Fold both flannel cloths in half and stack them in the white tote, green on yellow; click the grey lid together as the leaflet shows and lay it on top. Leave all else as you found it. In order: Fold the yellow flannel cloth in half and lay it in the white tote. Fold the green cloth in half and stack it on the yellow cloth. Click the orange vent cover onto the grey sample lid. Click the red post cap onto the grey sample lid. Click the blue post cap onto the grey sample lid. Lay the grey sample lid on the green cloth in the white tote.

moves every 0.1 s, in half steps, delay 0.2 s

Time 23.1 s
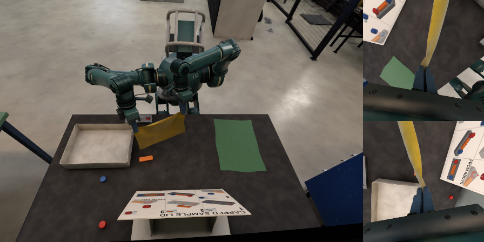C552 R460653346511597479547476415003e407631408 L511654374512597478453525585003e563606434

L500500500
B500500499
B500496492
B500489480
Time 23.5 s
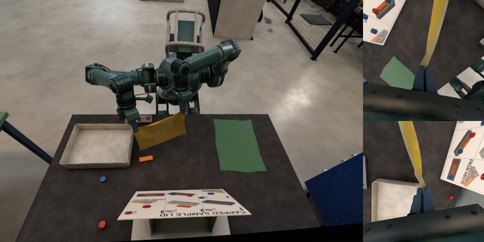C552 R460653346511597479546476415003e407631409 L511654374512597478453525585003e563606434

B500482466
B500477454
B500472445
B500469439
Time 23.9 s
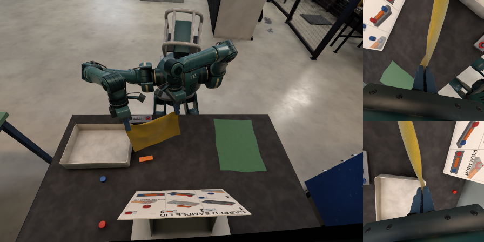C552 R444654349510597478540476412003e394631417 L498654374510597478460525588003e551606427

B500468437
B500467436
B500469439
B500472444
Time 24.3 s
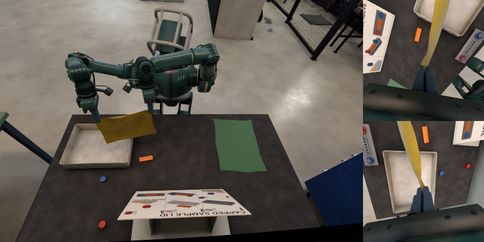C552 R407654362506597476523476406003e370631438 L465654375506597476477525594003e527606418

B500476453
B500482465
B500489477
B501495490
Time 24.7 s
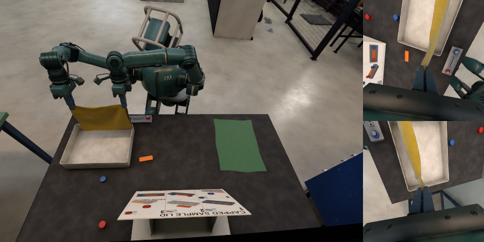C552 R378654378502597476507475403003e355631457 L437654382502597475493525597003e507606414

hold
hold
hold
hold
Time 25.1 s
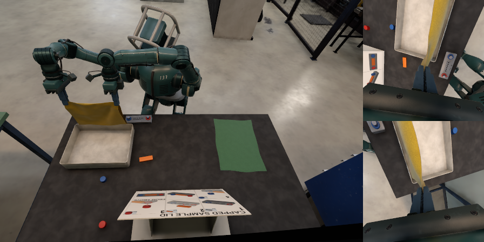C552 R374654380501597476505476403003e353631459 L432654383501597475495525597003e505606414

hold
hold
hold
hold
